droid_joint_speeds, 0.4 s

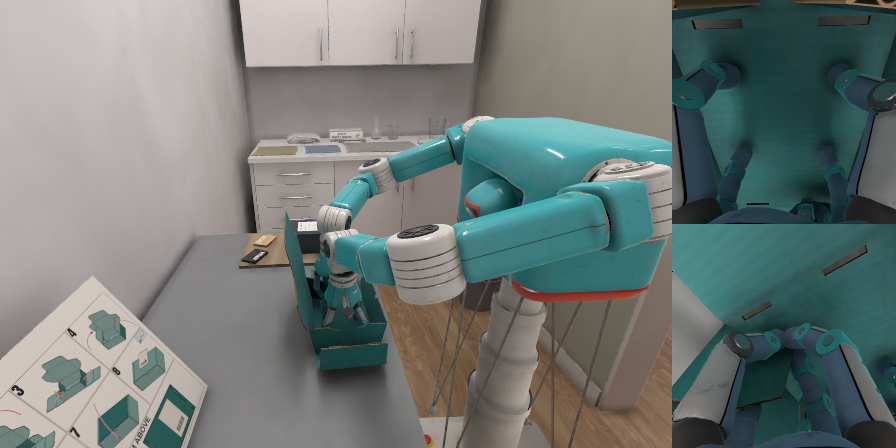R joints 68 20 -70 76 64 -83 -40, 485 -44 829, 9 0 -100, -31 95 -3, 0, tips 0 -6 122, 8 0 122, 0 8 124, -8 0 123. L joints 77 26 -89 83 -99 71 122, 451 65 815, 0 0 -100, 66 75 0, 85, tips 0 49 123, 49 0 123, 0 -49 123, -50 0 123. Torso joints 461. Base. Camera 477 745 1374, -2 -92 -40, -100 2 -1

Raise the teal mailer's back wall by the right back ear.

[-0.03, -0.05, 0.01, -0.10, 0.01, 0.01, 0.07, 1.00, 0.000, 0.000, 0.000, 0.001, 0.003, 0.002, 0.000, -0.002, -0.002, 0.000, 0.003, 0.002, 0.00, 0.00, 0.00, 0.00, 0.00, 0.00, 0.00, 0.32, 0.000, 0.000, 0.000, 0.000, 0.000, 0.000, 0.000, 0.000, 0.000, 0.003, 0.000, 0.000, 0.000, 0.000, 0.000, 0.000]
